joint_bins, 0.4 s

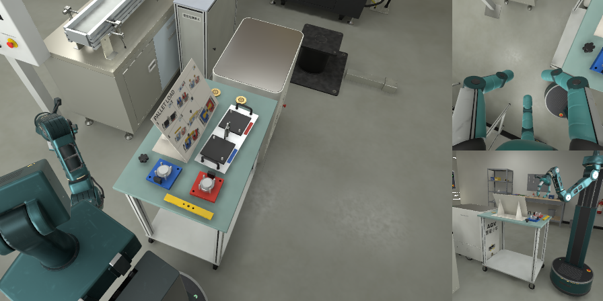R joints 35 44 106 22 -94 157, 564 -280 1169, 30 -17 -94, -95 0 -31, 56, tips 0 -37 152, 31 18 152, -31 18 152. Torso joints 738. Base. Camera -285 -21 2128, 26 -48 -83, -84 -54 5

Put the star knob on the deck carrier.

128 130 128 128 126 129 97 128 128 128 128 128 128 128 128 128 116 128 128 128
